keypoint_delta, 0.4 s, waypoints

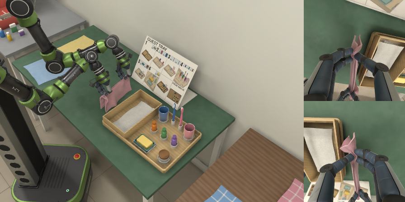R -262 1159 1175, 1 100 0, -80 0 60, 0, tips 0 -8 143, 12 8 144, -12 10 145. L -161 1158 1310, -1 100 0, 80 0 -60, 1, tips 0 8 143, 12 -11 145, -12 -9 145. Base. Camera 1312, 0 72 69, 100 0 0

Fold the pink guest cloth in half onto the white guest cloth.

R514511471496500501504500496t500510495i500493497m500490496 L527511461496499501504500497t500490495i500509496m500507497 B500500500
